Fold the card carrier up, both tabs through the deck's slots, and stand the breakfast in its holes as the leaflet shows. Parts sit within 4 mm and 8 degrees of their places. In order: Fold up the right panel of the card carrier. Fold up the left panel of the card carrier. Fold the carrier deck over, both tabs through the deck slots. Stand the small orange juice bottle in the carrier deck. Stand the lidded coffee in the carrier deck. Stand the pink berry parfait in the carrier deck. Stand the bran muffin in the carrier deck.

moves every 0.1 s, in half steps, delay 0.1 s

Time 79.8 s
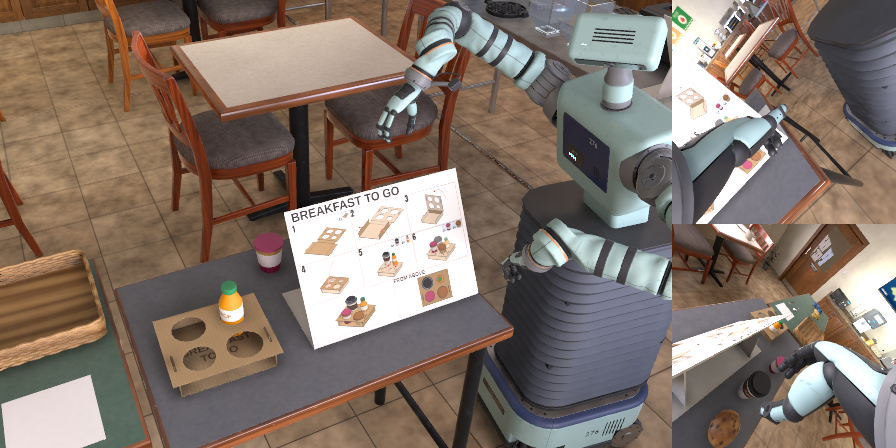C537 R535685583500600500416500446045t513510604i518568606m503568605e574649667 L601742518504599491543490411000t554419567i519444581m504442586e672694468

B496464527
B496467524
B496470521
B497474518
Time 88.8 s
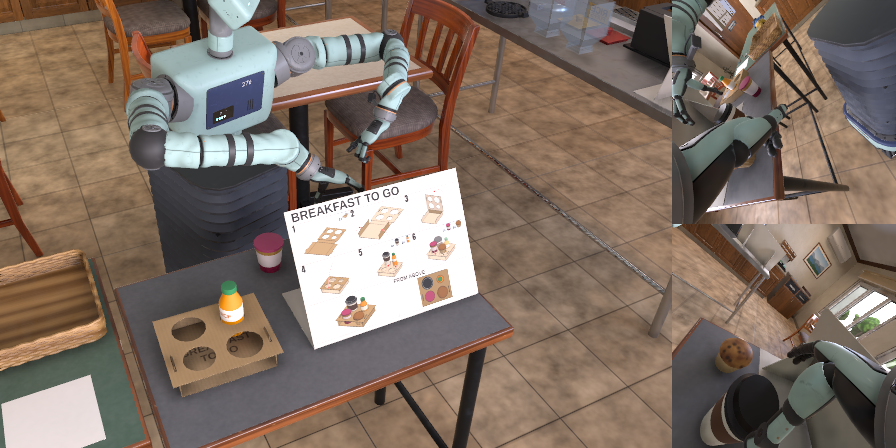C537 R504729577520598499598480495081t513482599i518597600m503598601e402677556 L526742651507599508564490576000t554419567i519444581m504442586e542694736

hold
R497514502
R496534501
R496544501
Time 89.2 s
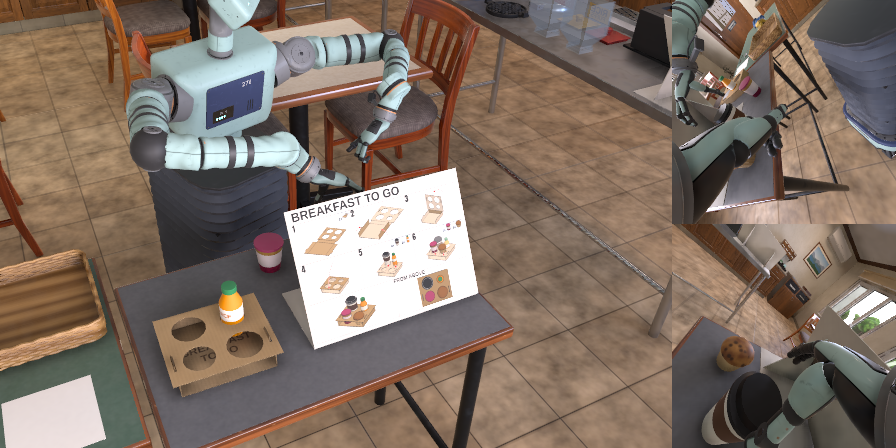C537 R503733577520598499598480495081t513482599i518597600m503598601e403680555 L526742651507599508564490576000t554419567i519444581m504442586e542694736

R497548500
R497538500
R497526502
R497514502
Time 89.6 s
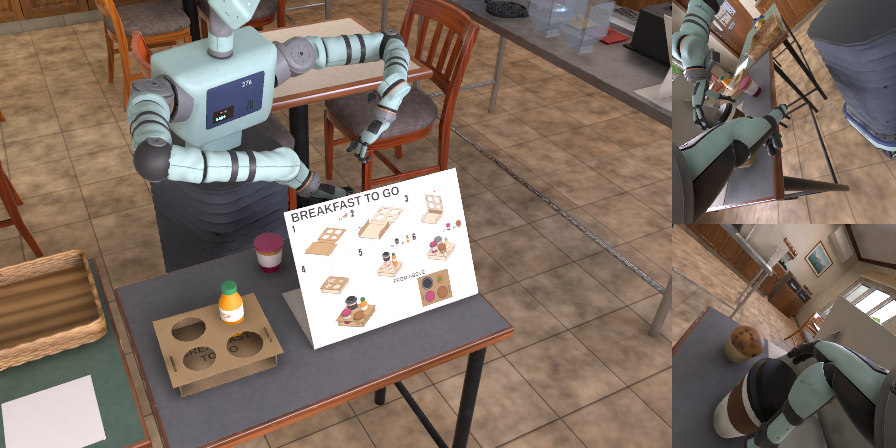C537 R503742576520598499598480495081t513482599i518597600m503598601e403686555 L526742651507599508564490576000t554419567i519444581m504442586e542694736

hold
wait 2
Rt500505503i500494504m500495503
Rt500511505i500489505m500489504
Rt500511505i500486505m500488504
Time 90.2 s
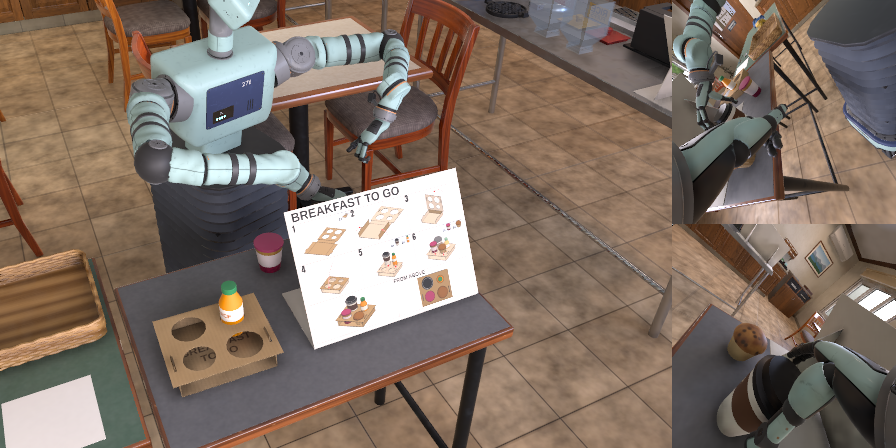C537 R503742577520598499598480495081t513483600i518596601m503595602e403686555 L526742651507599508564490576000t554419567i519444581m504442586e542694736

Rt500511503i500486503m500489502
Rt500497499m500493501
Rt500498499i499497501m500499500
R498496501501500502500t500506502i499494502m500498501
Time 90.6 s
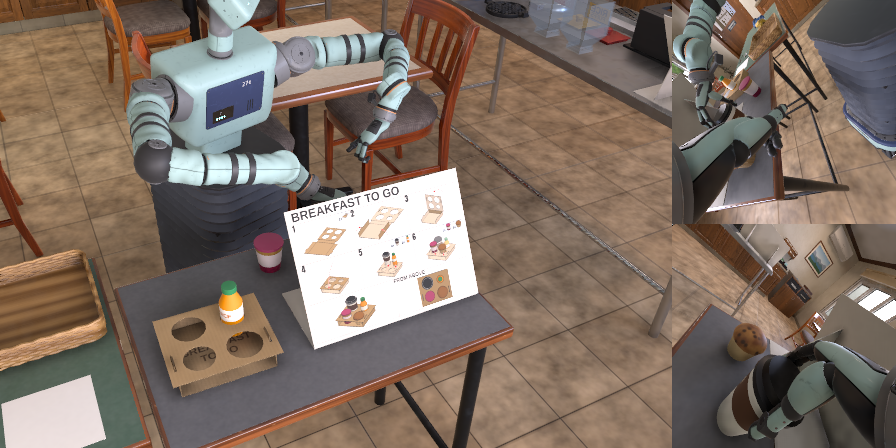C537 R503742576520598499598480495081t513488603i518584605m503584605e403686555 L526742651507599508564490576000t554419567i519444581m504442586e542694736

Rt500518504i499490502m500497501
R496498501t500522504i500486502m500493501
hold
Rt500520504i499482501m500489500
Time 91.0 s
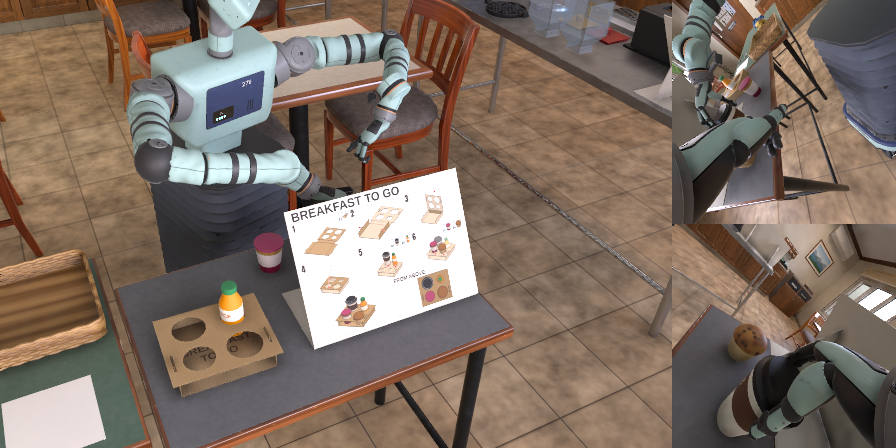C537 R503742577520598499598480495079t513493604i518584605m503584606e403686555 L525742651507599508564490576000t554419567i519444581m504442586e542694736

Rt500519503i499481501
hold
hold
R497482500500502500500
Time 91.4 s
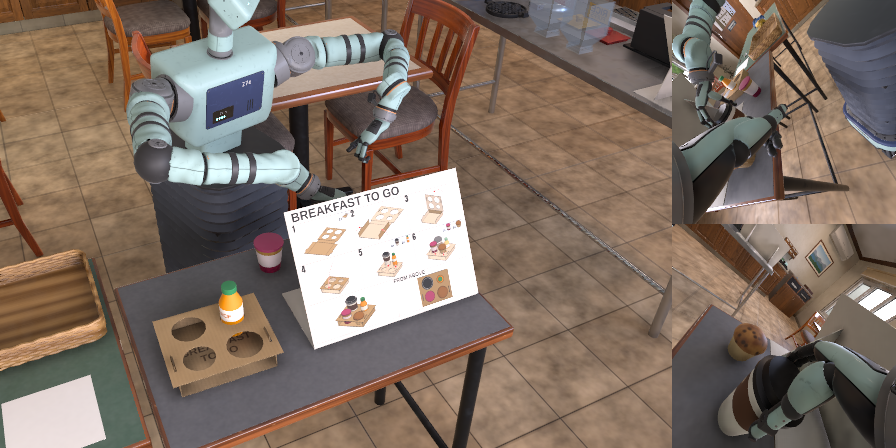C537 R503742577520598499598480495080t513492604i518584605m503584605e403686555 L525742651507599508564490576000t554419567i519444581m504442586e542694736

R494464499500506500500
R484440499499514498500
R470424496499524498500
R450422489500530500500
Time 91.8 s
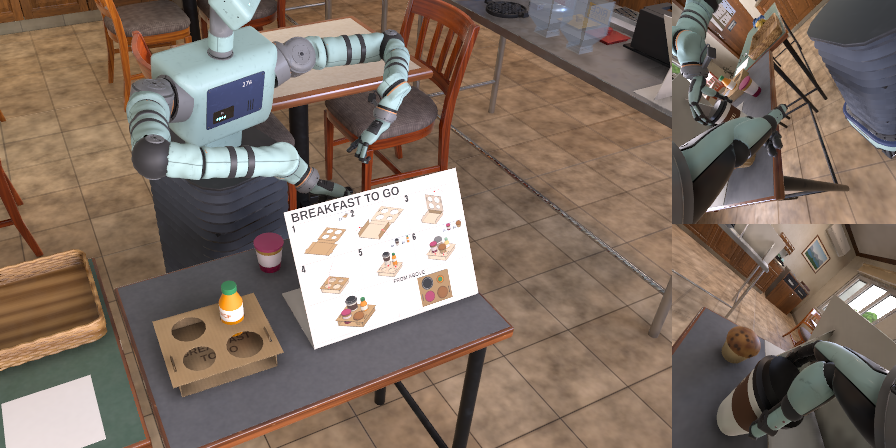C537 R501733576520598497597480487079t513492604i518584605m503584606e400679555 L526742650507599508564490576000t554419567i519444581m504442586e542694736

R433430481500532500500
R422442477500530500500
R418454470500528500500
R415462467500526500500
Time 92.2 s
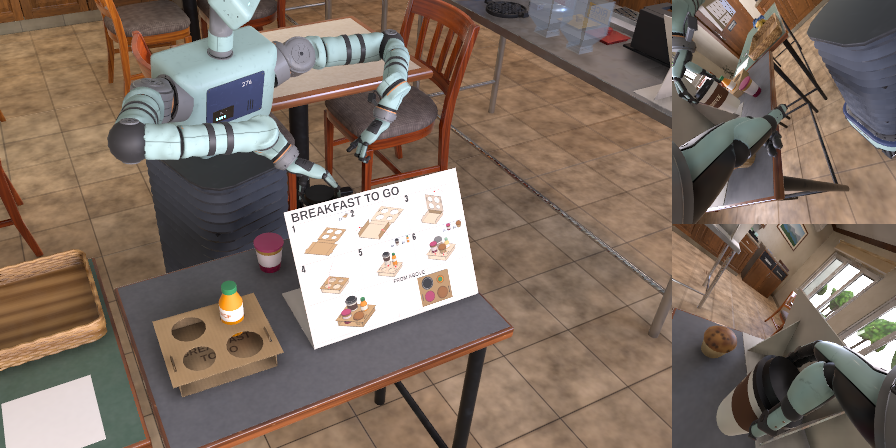C537 R487720571519598493591479465079t513492604i518583605m503584606e386671555 L526742651507599508564490576000t554419567i519444581m504442586e542694736

R413468464500526503500
R414472458500524503500
R416478454500524500500
R418482450500524500500
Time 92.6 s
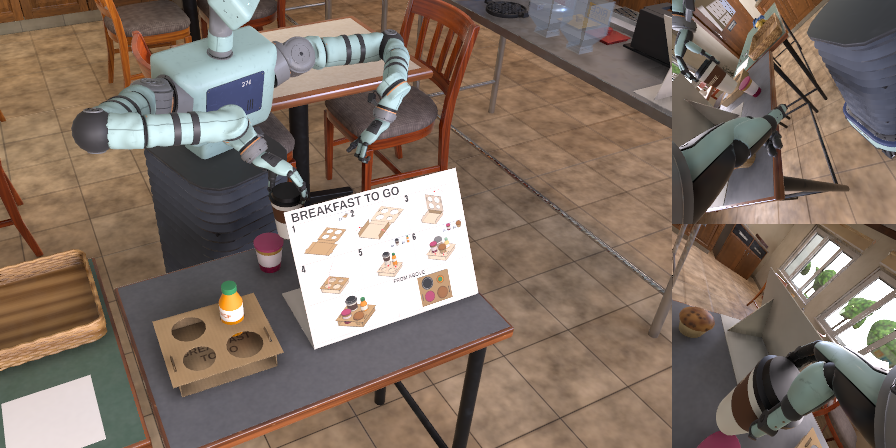C537 R469714562518598489583480448079t513492604i518583605m503584606e367667558 L525742651507599508564490576000t554419567i519444581m504442586e542694736

R420486446500522503500
R422488442500522503500
R424490438500522500500
R429494435500522500500
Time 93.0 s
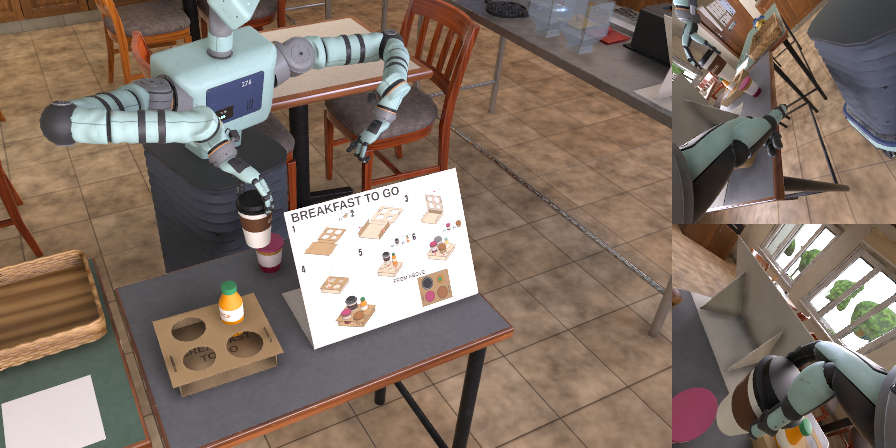C537 R452712549515598487573480435079t513492604i518583605m503584606e351666564 L525742650507599508564490576000t554419567i519444581m504442586e542694736

R433496430498522501500
R436498427498520501500
R441502427500520500500
R447504425500520500500
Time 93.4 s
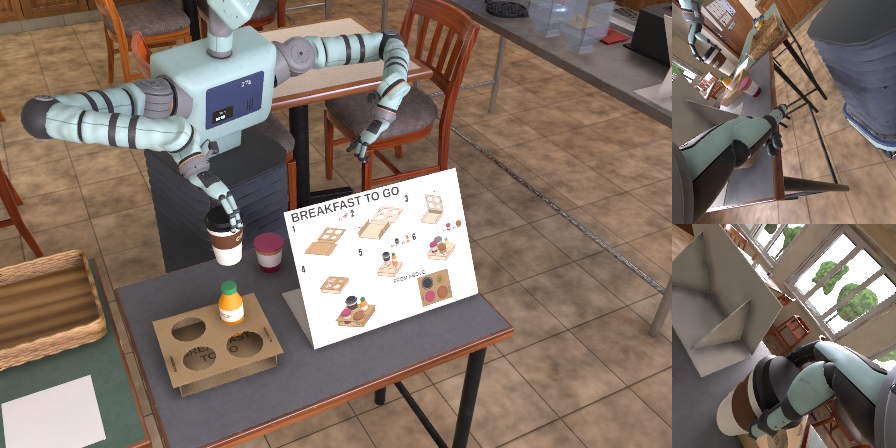C537 R437713533513598485562480424079t513492604i518583605m503584606e343667569 L525742650507599508564490576000t554419567i519444581m504442586e542694736

R450506423498520501500
R455512419498520501500
R458520420498520501500t499521503m501490499
R463532423498516501500
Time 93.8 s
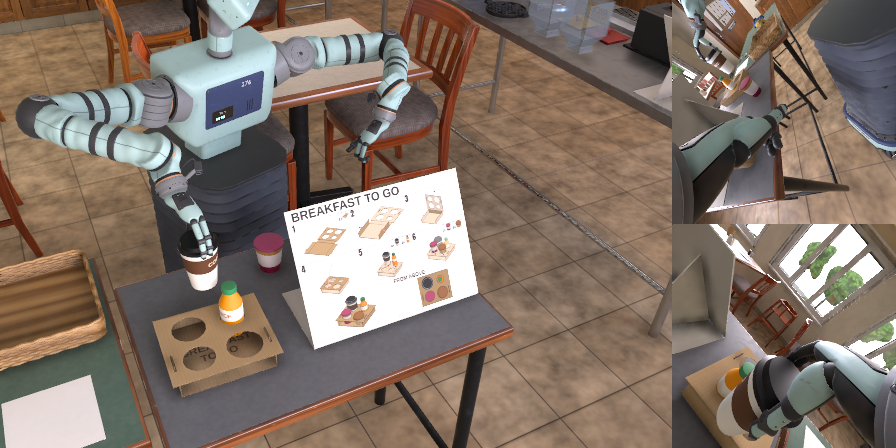C537 R427716515510598483550480416079t513492604i518583605m503584606e342668569 L525742650507599508564490576000t554419567i519444581m504442586e542694736

R471540432499510498500e520508483
R482544454499506498500
R492538479
R498522494
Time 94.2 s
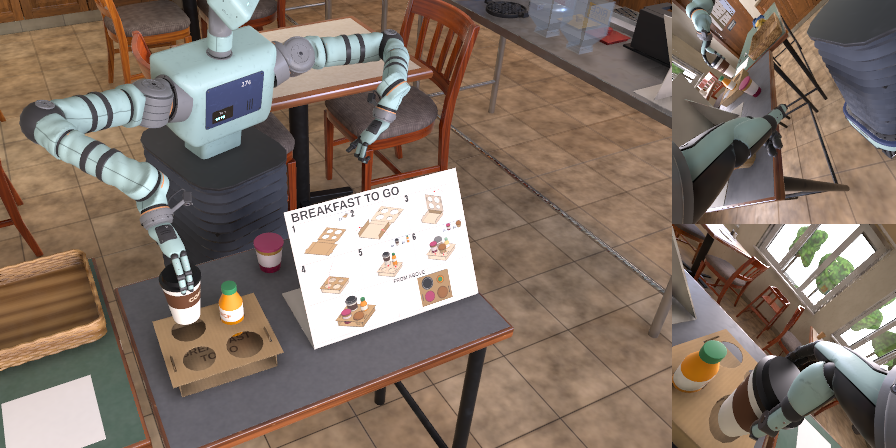C537 R422726501509598483544480412079t512492604i518583605m503584605e345670567 L525742650507599508564490576000t554419567i519444581m504442586e542694736

hold
hold
hold
hold
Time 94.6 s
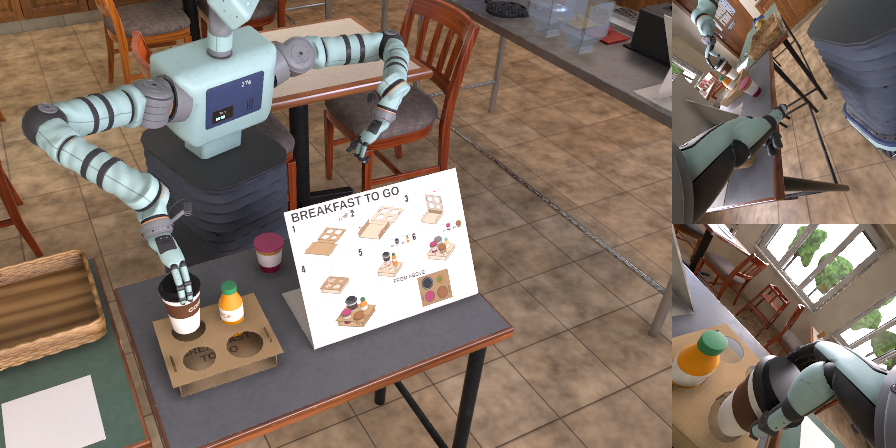C537 R422728501509598482544480412079t512492604i518583605m503584605e345670566 L525742650507599508564490576000t554419567i519444581m504442586e542694736

hold
hold
R501494504
Rt501520503m501490500
R501492504
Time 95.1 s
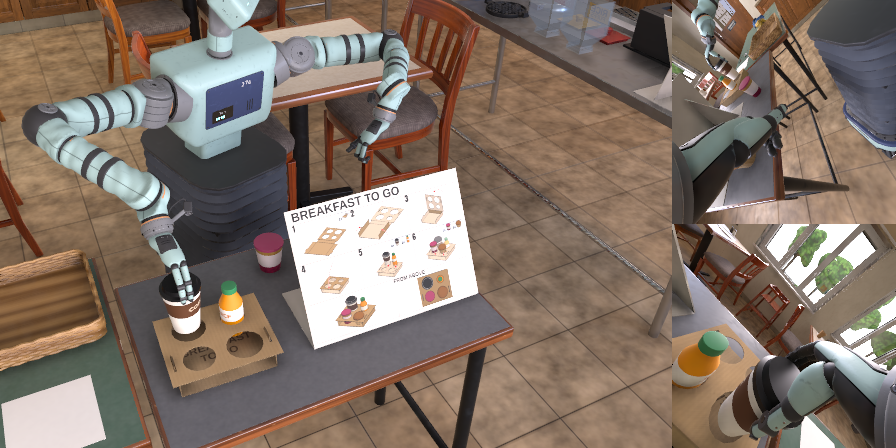C537 R422728501509598482544480412079t512492604i518583605m503584605e345670566 L525742650507599508564490576000t554419567i519444581m504442586e542694736

hold
hold
hold
R500506500498500501500
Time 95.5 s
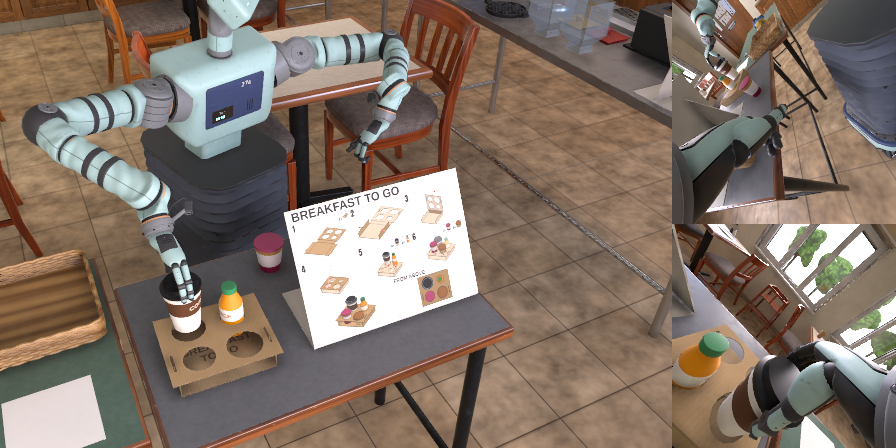C537 R422728501509598482544480412079t512492604i518583605m504584605e345670566 L525742650507599508564490576000t554419567i519444581m504442586e542694736

R502516499
R503528500
R500536503
R498536501500498500500
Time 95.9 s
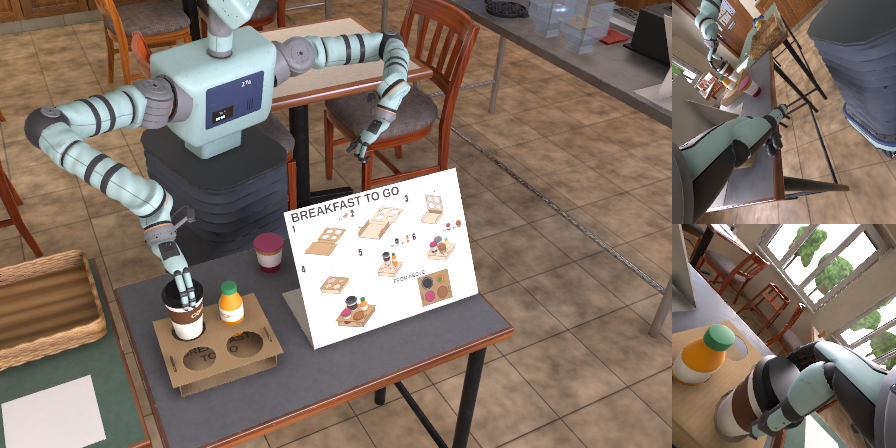C537 R422735501509598482544480412079t512492604i518583605m504584605e347672565 L525742650507599508564490576000t554419567i519444581m504442586e542694736

R497534502
R498526504
R500514503t502520503m500490500
R500504503
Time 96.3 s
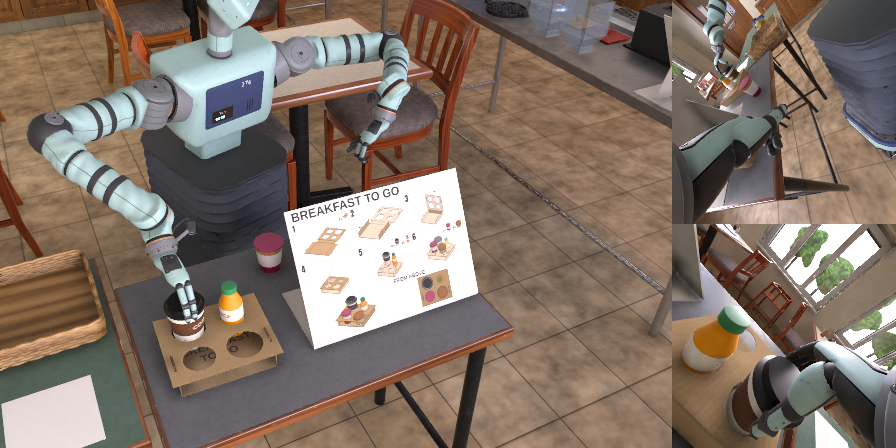C537 R422742500509598482544480413079t513492604i518583605m504584605e348675564 L525742650507599508564490576000t554419567i519444581m504442586e542694736

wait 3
R500498503t500510502i499491501m500495500
Rt499500500i500499500m500500501
Rt500499500i500501500m500501500
Rt500499500i500501500m500502500
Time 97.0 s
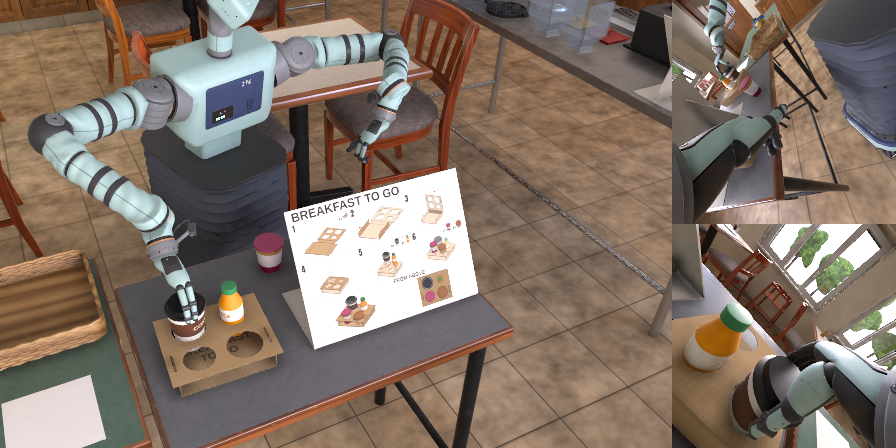C537 R422742501509598482544480413081t513489603i518586604m503585605e348675563 L525742650507599508564490576000t554419567i519444581m504442586e542694736

Rt501499500i500501501m500502500
Rt501499500i500501501m500502500
Rt500494497i500508497m500508498
Rt500492495i500510495m500509497
Rt499492495i499508496m500507497
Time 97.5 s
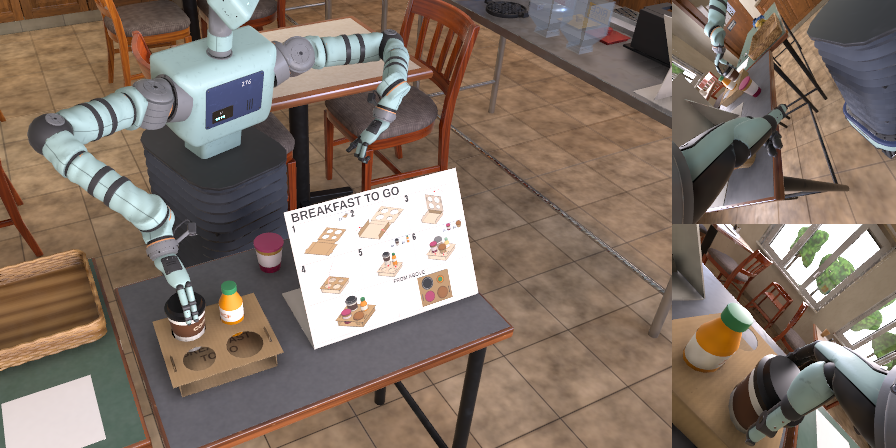C537 R422742501509598482544480413081t513485601i518590604m503590604e348675563 L525742650507599508564490576000t554419567i519444581m504442586e542694736

Rt499497497i500504497
Rt499501500i500502498
Rt500503501
Rt501503501i500502498
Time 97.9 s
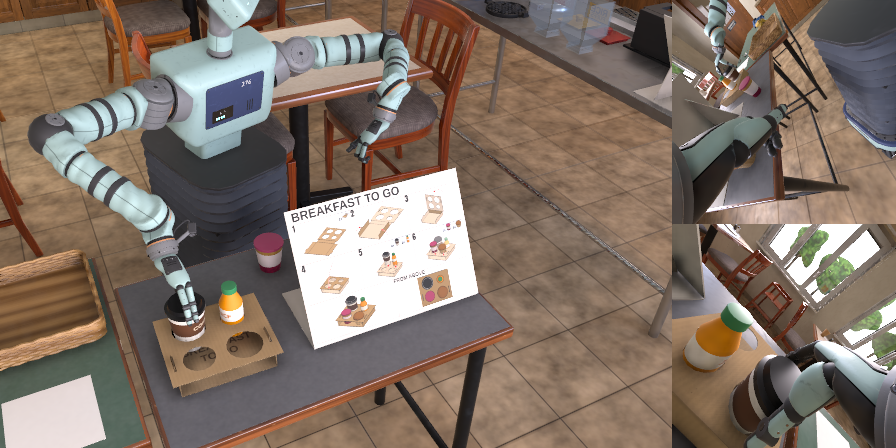C537 R422742501509598482544480413081t513481599i518592603m503595602e348675563 L525742650507599508564490576000t554419567i519444581m504442586e542694736

hold
R498490501t500501501
R498480501i500503498
R500468503i500503498
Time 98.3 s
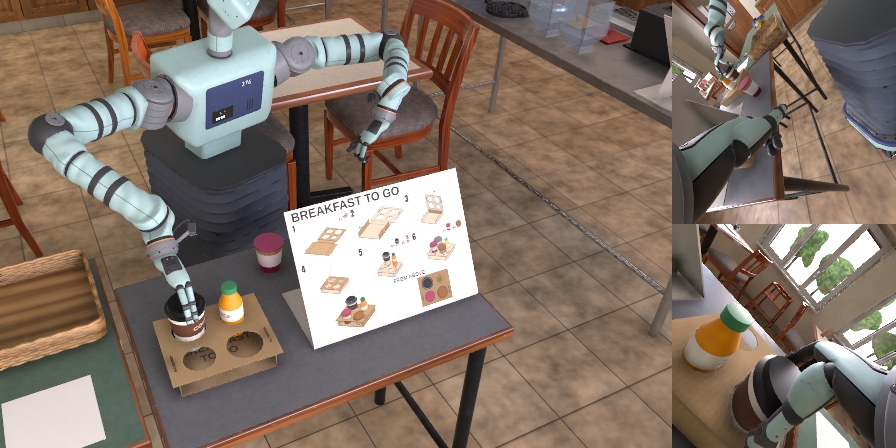C537 R422741501509598482544480413081t513483600i518592603m503595602e348674564 L525742650507599508564490576000t554419567i519444581m504442586e542694736

R500454503i500503498
R498448501i500503498
R498450501i500503498
R500462503i500503498
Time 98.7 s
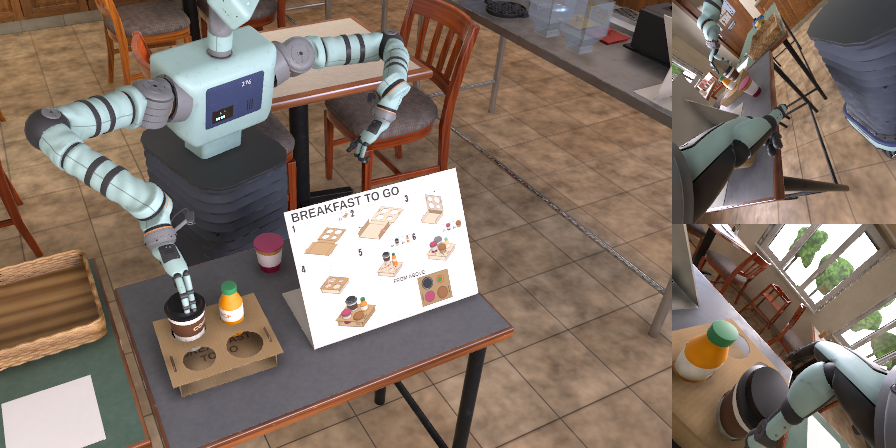C537 R422731501509598482544480413081t513484600i517591603m503595602e346671566 L525742651507599508564490576000t554419567i519444581m504442586e542694736

R500482503i500503498
Ri500503498
hold
Ri500504498
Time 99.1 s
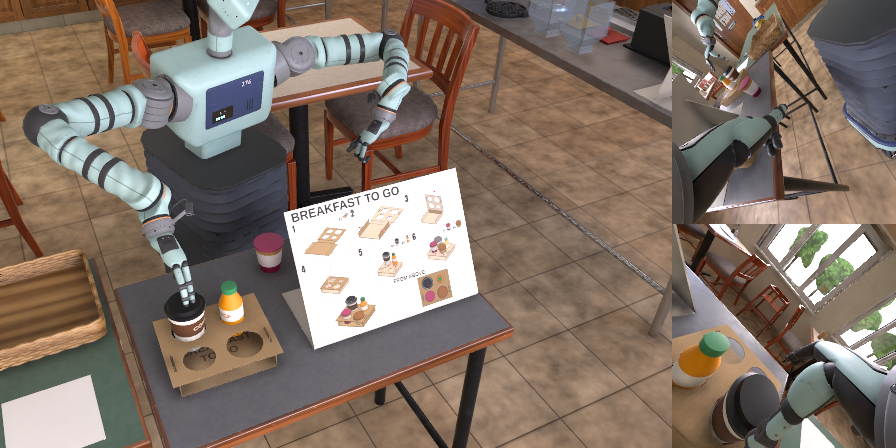C537 R422728501509598482544480413081t513484600i517591603m503595602e346671566 L525742650507599508564490576000t554419567i519444581m504442586e542694736

hold
R500492503t500504502i501500500m500498502
R504466509501496502500t500504501i500498500m500499500
R512440521502490503500t500508502i500496501m500498500
R529438548502480503500t500501500i500501499m500499500
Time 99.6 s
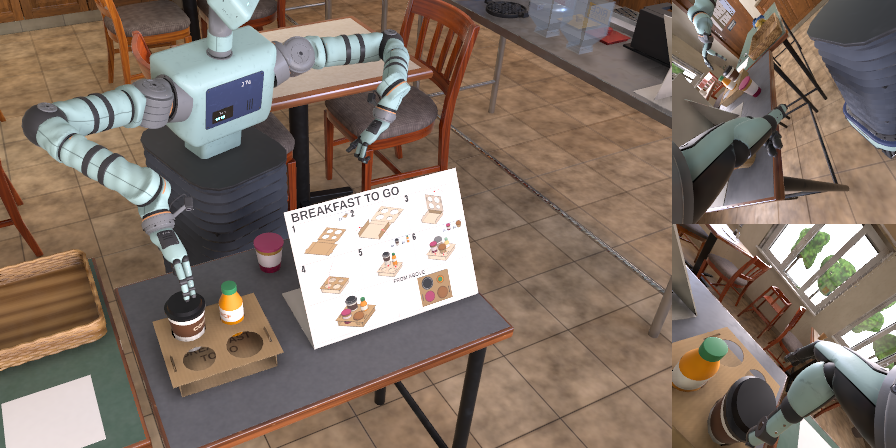C537 R423724502508598483546481414081t513487602i517588605m503594603e345670566 L525742650507599508564490576000t554419567i519444581m504442586e542694736

R543448575503472505500t500499500i500504498m500498501
R555466591506470505500m500498502
R559486598507470507500
R561502599507468507500
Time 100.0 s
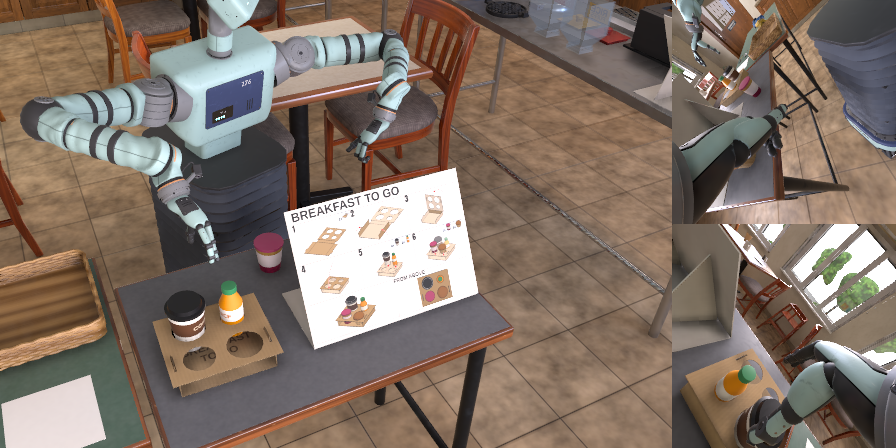C537 R435715521507599488566486426081t513487602i517587605m503592604e345667567 L525742651507599508564490576000t554419567i519444581m504442586e542694736

R559508598507468507500e528492485
R559516598506468505500
R559520598506468505500
R557530597509468506500
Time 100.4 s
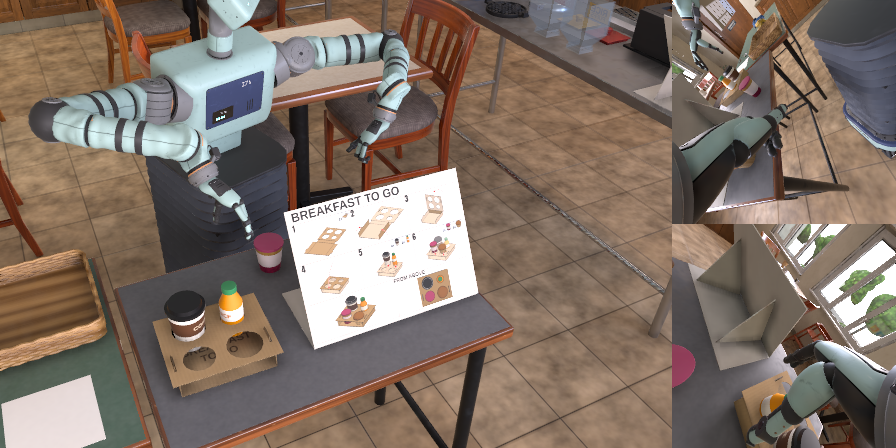C537 R446718540505600493580492441081t513487602i517587605m503592604e350666565 L525742650507599508564490576000t554419567i519444581m504442586e542694736

R555538591509468506500
R550554585506468505500
R541568572506472505500
R526568548504480502500
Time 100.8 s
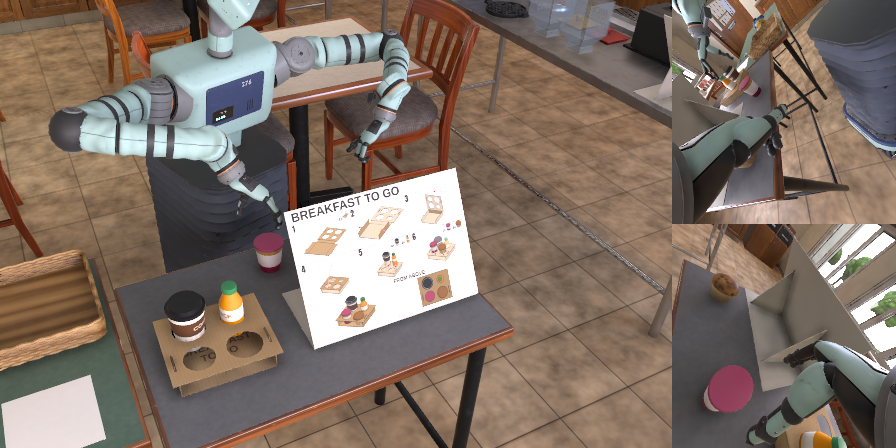C537 R458729560500600498592499462081t513487602i517587605m503592604e362669559 L525742651507599508564490576000t554419567i519444581m504442586e542694736

R512560524503490500500
R501534509
hold
R498498501
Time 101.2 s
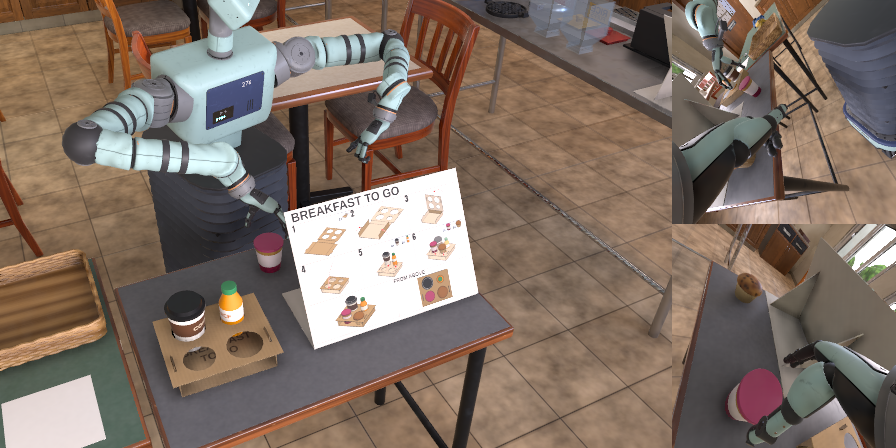C537 R460739564499600500595500468081t513487602i517588605m503592604e368675556 L525742650507599508564490576000t554419567i519444581m504442586e542694736

hold
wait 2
R497498500
hold
hold
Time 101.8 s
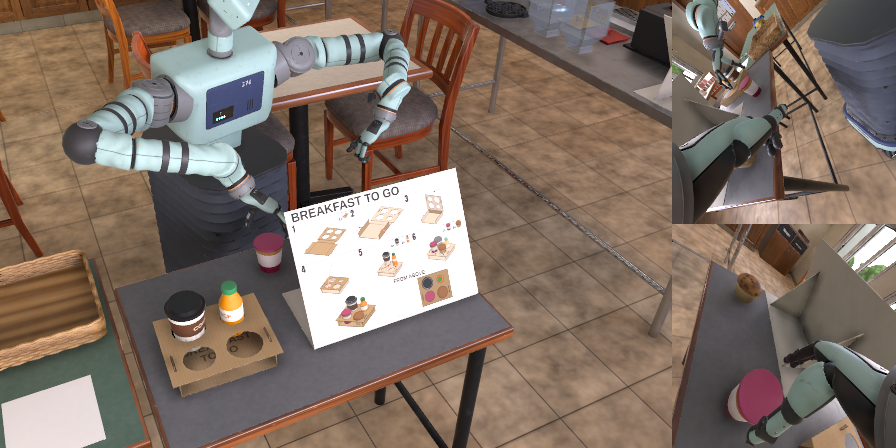C537 R460739564500600500595500468081t513487602i517588605m503592604e368675556 L525742651507599508564490576000t554419567i519444581m504442586e542694736

hold
R497518502
R496540501
R496540501
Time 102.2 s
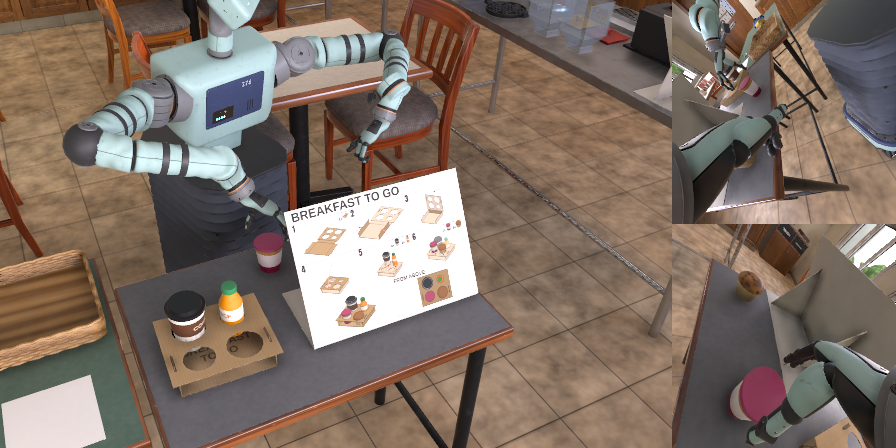C537 R460744564499600500595501468081t513487602i517588605m503592604e369677555 L525742651507599508564490576000t554419567i519444581m504442586e542694736

R498530501
R498516501
hold
hold
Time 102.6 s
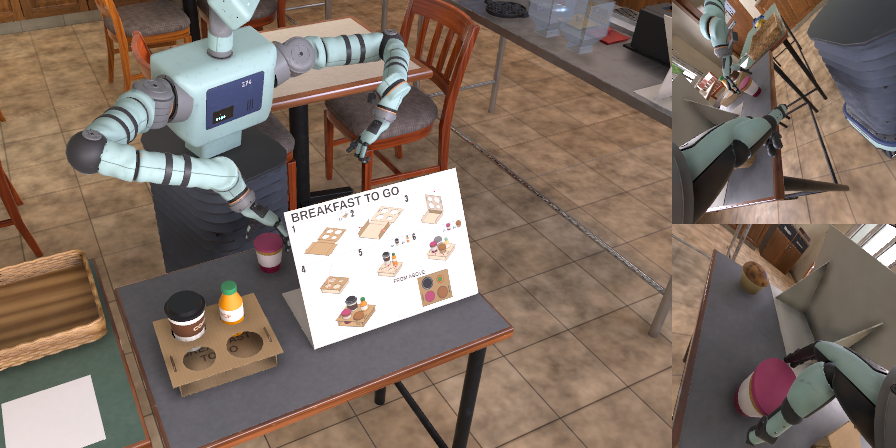C537 R460749564500600500595500468081t513487602i517588604m503592604e369680555 L525742651507599508564490576000t554419567i519444581m504442586e542694736

hold
Rt500502501i500496501m500497501
Rt500508503i500491501m500491501
Rt500511503i501488501m500488501
Rt500510501m500488500
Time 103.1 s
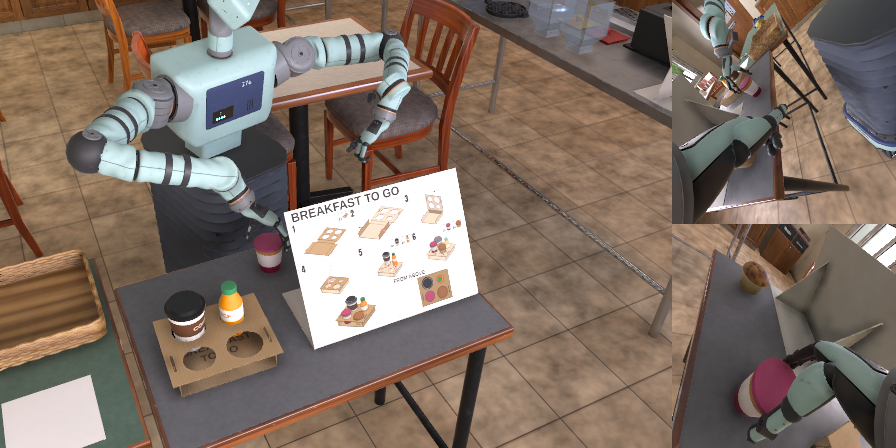C537 R460748564500600500595500468077t513493604i517580606m503584605e369680555 L525742651507599508564490576000t554419567i519444581m504442586e542694736

Rt500508500i500505499m500489500
Rt500499500m500495500
Rt500502500i500503500m501500500
Rt500509501i500492500m501499500
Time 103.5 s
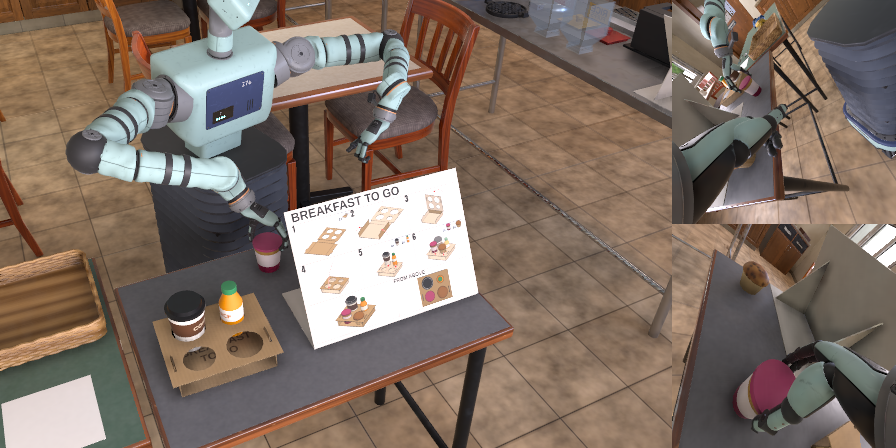C537 R460749564500600500595500468072t513496604i518583605m503577605e369680555 L525742651507599508564490576000t554419567i519444581m504442586e542694736

Rt500517501i500487501m500496500
Rt500519501i500487501m500493500
Rt500517501m500492500
Ri499489500m500492499
Rt500517500
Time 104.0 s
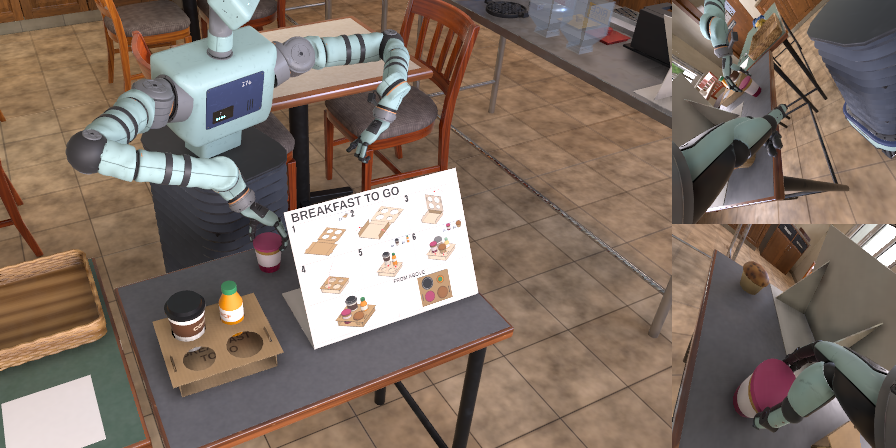C537 R460748564499600500595501468066t513499605i518577606m503577606e369680555 L525742651507599508564490576000t554419567i519444581m504442586e542694736

Ri499490500
hold
R498494501
R498480501
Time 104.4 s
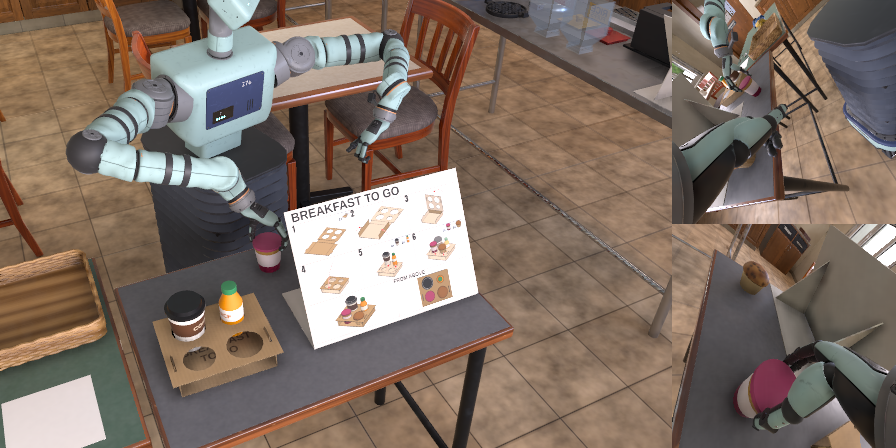C537 R460748564499600500595501468065t513499604i518577606m503576605e369680555 L525742651507599508564490576000t554419567i519444581m504442586e542694736

R497462500499502498500e498478504
R493440490499514498500e490468507
R489420478500526500500e485462510
R485414462500538500500
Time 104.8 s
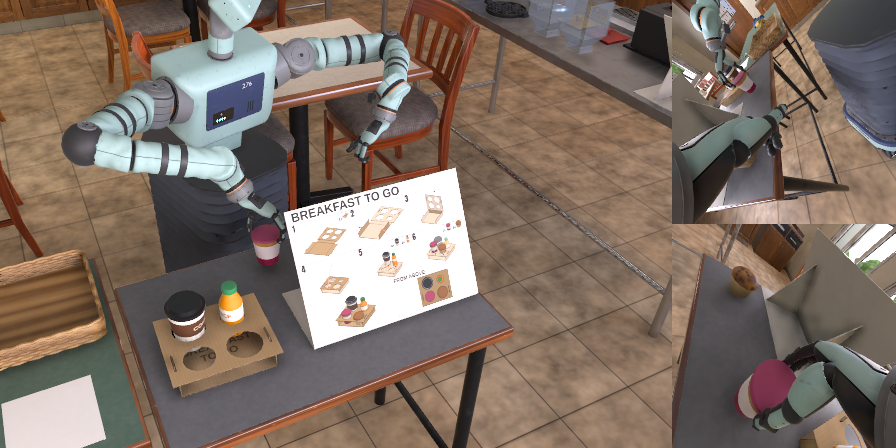C537 R459737561500600500591500459065t513499604i518577606m503576605e367673556 L526742650507599508564490576000t554419567i519444581m504442586e542694736

R483420446500546500500
R488434430500548500500
R492442420500546500500
R495448413500546500500
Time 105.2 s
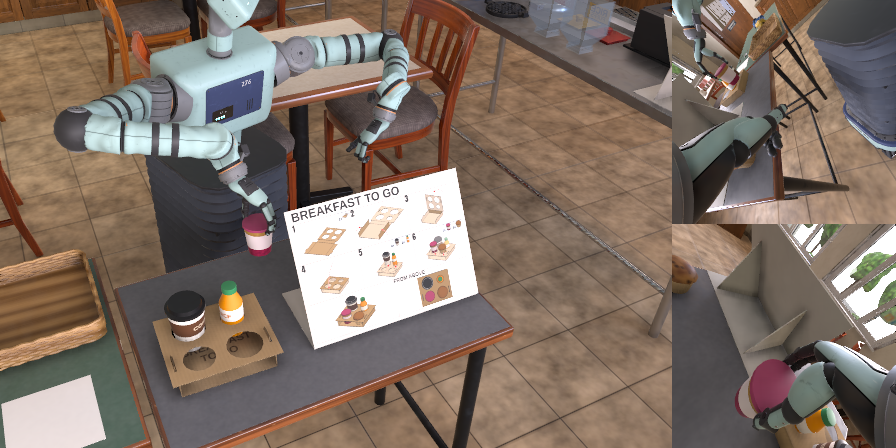C537 R456722547500600501571500430065t513499604i518577606m503576605e365667558 L525742651507599508564490576000t554419567i519444581m504442586e542694736

R495454410497546500500
R495460410497546500500
R496464407498546501500
R496468405498546501500
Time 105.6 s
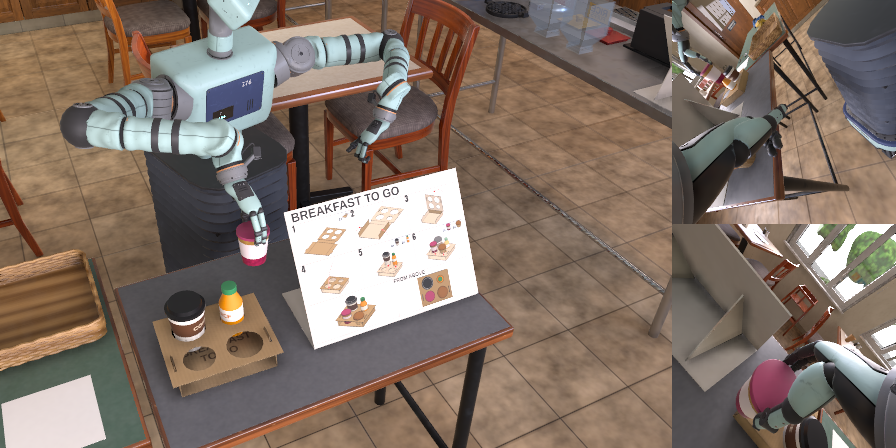C537 R456714526500600501543501410065t513499604i518577606m503576605e371665557 L525742651507599508564490576000t554419567i519444581m504442586e542694736

R496472405497546500500
R491478404497546500500
R485482403497544500500
R475488405497544500500
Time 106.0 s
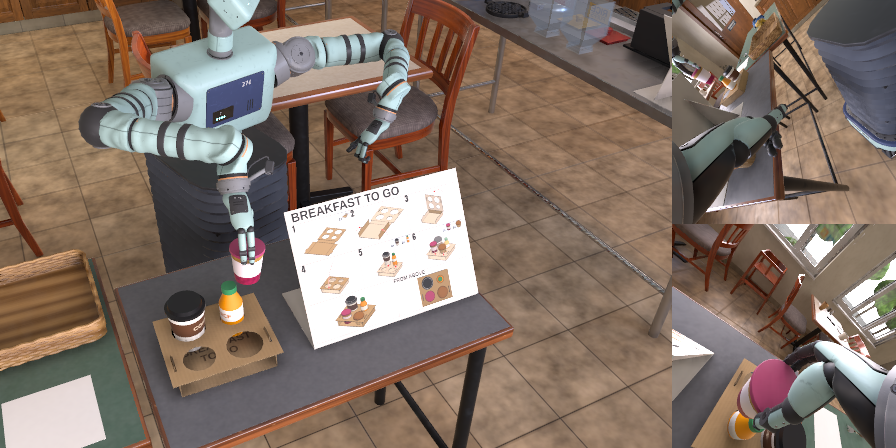C537 R455709505501600501510501400065t513499604i518577606m503576605e381665556 L525742650507599508564490576000t554419567i519444581m504442586e542694736

R465496409497546500500
R452508419497544502500
R439520428497544502500t502518501
R432536443497544500500
